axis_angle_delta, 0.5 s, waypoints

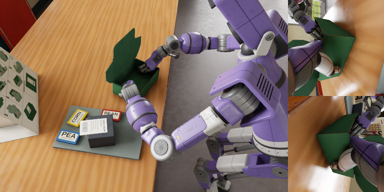R 610 -112 778, 72 0 -70, -8 99 -8, 3, tips 17 36 125, 20 55 125, 4 53 124, -12 52 120. L 610 106 780, 72 -2 -70, 9 99 7, 3, tips 15 -37 124, 20 -56 126, 3 -55 125, -13 -53 121. Base. Camera 89 860 1737, 32 -61 -73, -88 -48 2

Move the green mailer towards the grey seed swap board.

right position: 0.1 -0.1 -0.2; rotation: 0.44 -0.90 0.01 1.4; gripper: 1.1; thumb: 0.0 -0.4 0.0; index: 0.0 0.4 0.0; middle: 0.0 0.4 0.0; ring: 0.0 0.5 0.0
left position: -0.1 0.2 -0.5; rotation: -0.03 -1.00 0.00 1.1; gripper: 1.1; thumb: 0.0 0.4 -0.1; index: -0.1 -0.4 -0.1; middle: 0.0 -0.3 -0.1; ring: 0.0 -0.4 0.0
base: 0.0 0.0 0.0
